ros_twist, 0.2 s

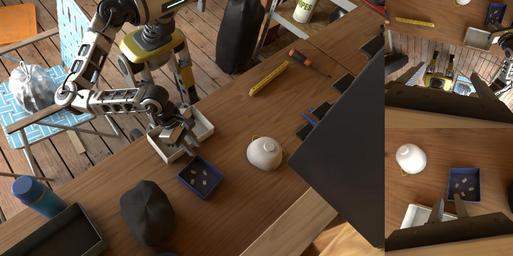R 535 -250 984, 54 26 -80, 43 -90 0, 26. L 340 -30 1297, 0 0 -100, 0 -100 0, 110. Camera 806 -531 1733, -37 37 -85, 63 78 6

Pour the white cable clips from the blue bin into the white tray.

right_twist: {linear: {x: 0.035, y: 0.038, z: -0.059}, angular: {x: 0.00, y: 0.01, z: -0.65}}
right_gripper: {position: 0.026}
left_twist: {linear: {x: 0.000, y: 0.000, z: 0.000}, angular: {x: 0.00, y: 0.00, z: 0.00}}
left_gripper: {position: 0.110}
